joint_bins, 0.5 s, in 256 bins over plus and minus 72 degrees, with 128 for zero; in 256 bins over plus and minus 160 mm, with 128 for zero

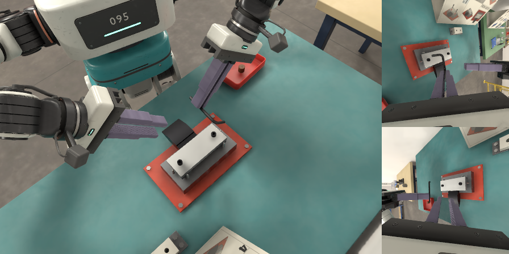R joints 117 45 -99 100 -42 60 49, 448 -32 165, 0 70 -71, 0 -71 -70, 26. L joints 120 54 -96 111 -53 64 -113, 429 83 161, 13 -62 -78, 15 -76 63, 6. Torso joints 261. Base. Camera 750 -60 655, -47 17 -87, 43 90 -6

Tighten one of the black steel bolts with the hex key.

128 128 128 128 128 128 128 51 118 117 131 129 131 116 118 0 128 128 128 128
